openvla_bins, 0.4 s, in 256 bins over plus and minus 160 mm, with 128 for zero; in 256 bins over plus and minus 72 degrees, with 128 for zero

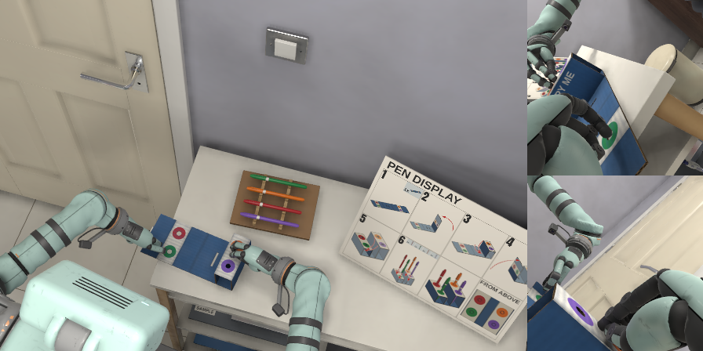R -62 186 1706, -57 1 82, -61 -68 -41, 0, tips 11 44 100, 18 47 107, 3 51 109. L -272 174 1783, 19 37 91, -91 -28 31, 28, tips 13 -11 91, 13 -67 92, 5 -37 62. Base. Camera 1678, 3 -46 -89

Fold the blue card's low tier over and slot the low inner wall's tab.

128 128 128 128 128 128 0 128 128 128 128 128 128 128 128 128 133 132 130 128 128 128 89 128 128 128 128 128 128 128 128 128 128 128 128
